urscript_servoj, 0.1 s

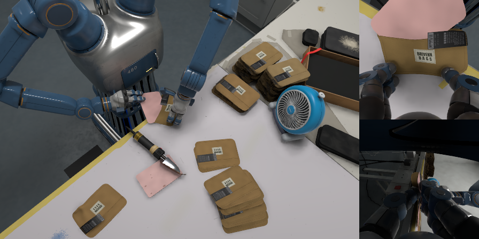R joints 100 94 32 120 -4 26 -150, 257 -83 766, 42 90 -12, 5 11 99, 0, tips 0 -9 117, 15 8 120, -15 11 121. L joints 4 67 21 103 -56 35 4, 409 -8 786, -14 -16 -98, -55 83 -6, 76, tips 0 50 116, 15 -49 117, -15 -49 118. Torso joints 201. Camera 705 -346 1626, -27 34 -90, 69 72 6
servoj([1.7461, 1.6486, 0.5668, 2.1005, -0.0729, 0.4483, -2.6211]) # right
rq_move(255) # right
set_thumb([0.000, -0.009, 0.117]) # right
set_index([0.015, 0.008, 0.120]) # right
set_middle([-0.015, 0.011, 0.121]) # right
servoj([0.0705, 1.1673, 0.3606, 1.7970, -0.9839, 0.6156, 0.0622]) # left
rq_move(85) # left
set_thumb([0.000, 0.050, 0.116]) # left
set_index([0.015, -0.049, 0.117]) # left
set_middle([-0.015, -0.049, 0.118]) # left
set_torso([0.201])

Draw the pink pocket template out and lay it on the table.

servoj([1.7653, 1.6271, 0.5624, 2.1050, -0.0769, 0.4717, -2.6222]) # right
set_thumb([0.000, 0.002, 0.110]) # right
set_index([0.015, 0.001, 0.116]) # right
set_middle([-0.015, 0.001, 0.116]) # right
servoj([0.0802, 1.1726, 0.3541, 1.8043, -0.9995, 0.5835, 0.0613]) # left
rq_move(86) # left
set_thumb([0.000, 0.049, 0.117]) # left
